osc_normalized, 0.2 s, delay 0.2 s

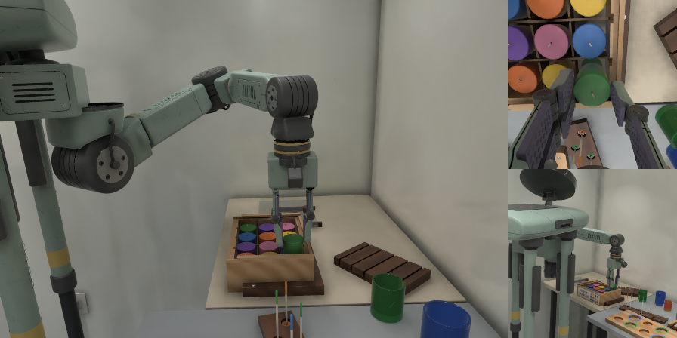R 558 -171 102, 1 0 -100, 93 -38 1, 37. Base. Camera 299 -712 386, 32 91 -26, 94 -34 -4

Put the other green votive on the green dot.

[0.001, -0.002, -0.018, 0.000, 0.000, 0.000, 0.48, 0.000, 0.000, 0.000]
